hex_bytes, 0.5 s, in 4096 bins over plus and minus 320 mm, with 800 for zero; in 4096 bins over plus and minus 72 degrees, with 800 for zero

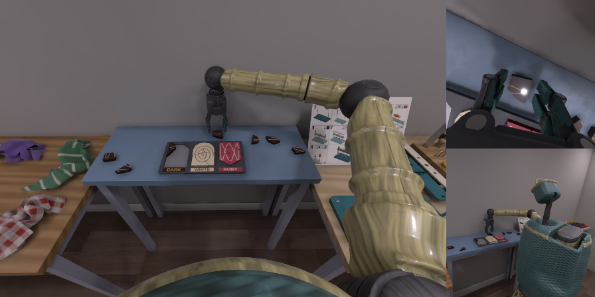R -29 523 695, -1 100 0, 99 1 15, 59. Head -16 44. Camera 566, 0 69 72, 100 0 0

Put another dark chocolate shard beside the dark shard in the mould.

80080385D8007FF80E78F800800
